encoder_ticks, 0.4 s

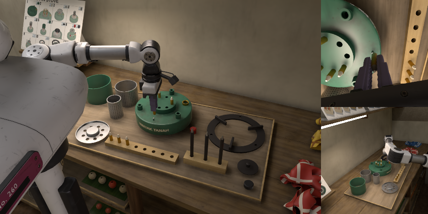R joints -32 107 86 109 72 89 11, 658 -188 145, -1 1 -100, -100 -4 1, 10. Torso joints 560. Base. Camera -163 -446 779, 77 22 -60, 23 -97 -5
1679,3268,3025,3293,2865,3057,2169,10,560,0,0,2048

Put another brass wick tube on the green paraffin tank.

1773,3270,3058,3115,2871,3076,2168,0,561,0,0,2048
